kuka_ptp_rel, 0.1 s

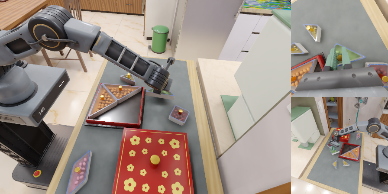R joints -3 57 65 -132 -56 -101, 674 153 94, 15 63 -76, 98 -22 0, 16. Torso joints 523. Camera 647 -380 599, -6 66 -75, 99 14 5

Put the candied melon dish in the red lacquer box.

PTP_REL {A1 0.26, A2 -2.88, A3 3.55, A4 0.67, A5 2.29, A6 1.41}
GRIP(0.0)
